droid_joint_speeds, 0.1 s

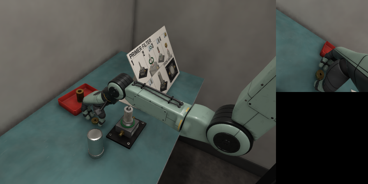R joints 20 5 85 -3 -54 5, 592 -171 23, 0 0 -100, 92 -40 0, 46, tips 20 24 149, 31 89 150, 8 89 150, -14 48 80. Torso joints 825. Camera 326 337 636, 14 -77 -63, -96 -25 9

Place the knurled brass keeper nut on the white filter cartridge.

[0.01, 0.00, -0.02, 0.03, 0.01, -0.01, 0.60, 0.000, 0.000, 0.000, 0.000, 0.000, 0.000, 0.000, 0.000, 0.000, 0.000, 0.000, 0.000, 0.000]
